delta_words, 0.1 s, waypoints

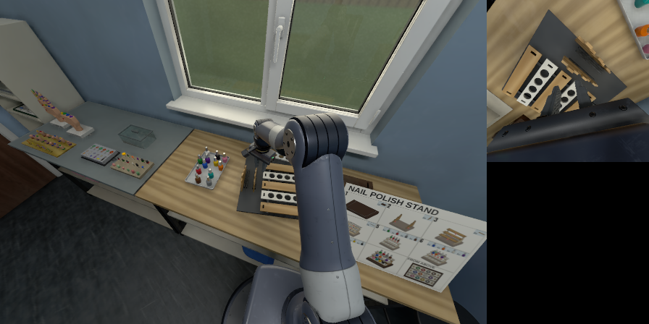R 80 634 527, 0 100 -1, -75 1 66, 30. Base. Camera 810, 0 75 66, 100 0 0

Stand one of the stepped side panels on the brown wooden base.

R left 7 down 18 away 20 ccw 14 B500501500
